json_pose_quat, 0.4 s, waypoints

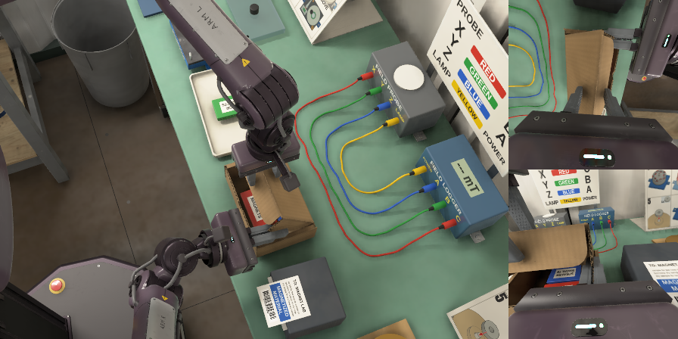R 526 -16 83, 96 11 -27, 10 -99 -2, 2. L 517 80 140, -1 0 -100, -99 -12 1, 40. Base. Camera 385 -351 1142, 11 40 -91, 97 -24 1
{"right": {"position": [0.526, -0.016, 0.083], "rotation": [0.039, -0.796, -0.037, -0.603], "gripper": 0.002}, "left": {"position": [0.517, 0.080, 0.140], "rotation": [0.002, 0.748, -0.663, -0.002], "gripper": 0.040}, "base": [0.000, 0.000, 0.000]}

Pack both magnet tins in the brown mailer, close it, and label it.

{"right": {"position": [0.527, -0.015, 0.083], "rotation": [0.039, -0.797, -0.036, -0.602], "gripper": 0.034}, "left": {"position": [0.518, 0.081, 0.135], "rotation": [0.000, 0.749, -0.662, 0.001]}}
